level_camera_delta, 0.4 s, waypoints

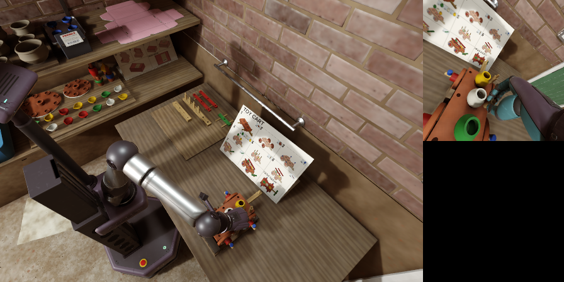R 89 898 258, 4 100 2, 90 -4 44, 5, tips 15 38 125, 24 57 126, 6 58 125, -10 43 56, -22 42 51. Base. Camera 1865, 0 81 59, 100 1 0

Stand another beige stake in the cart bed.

R500500500500500500502t500498500i500502500m500502500r500500500l501500501
